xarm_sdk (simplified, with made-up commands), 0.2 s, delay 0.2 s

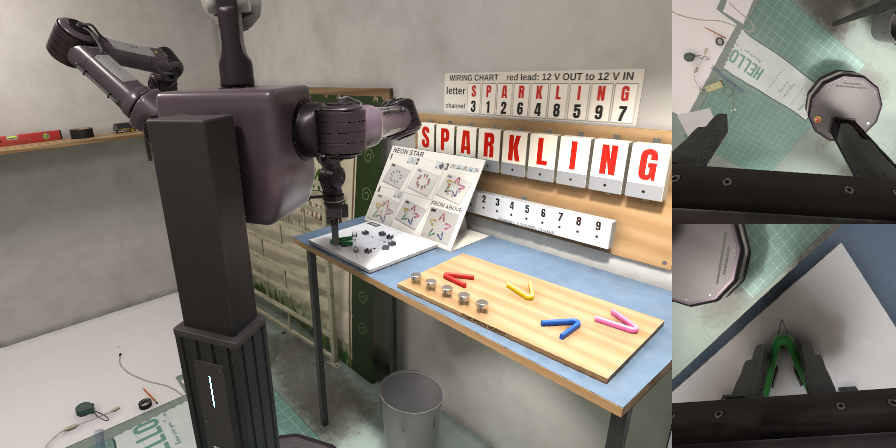R 466 -22 32, 0 0 -100, 92 40 0, 32. L 327 463 331, 0 0 -100, 0 -100 0, 110. Base. Camera -777 -601 571, 86 40 -33, 40 -91 -5
right.set_servo_cartesian([466.0, -21.8, 32.5, -179.9, -0.3, 113.6])
right.set_gripper_position(246)
left.set_servo_cartesian([327.3, 462.6, 331.3, 180.0, 0.1, 0.0])
left.set_gripper_position(850)
base.move(0.0, 0.0, 0.0)

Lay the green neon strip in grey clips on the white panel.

right.set_servo_cartesian([466.0, -22.3, 27.0, -179.9, -0.3, 113.6])
right.set_gripper_position(198)
left.set_servo_cartesian([327.2, 462.4, 331.4, 180.0, 0.2, 0.0])
base.move(-0.1, -0.1, 0.0)
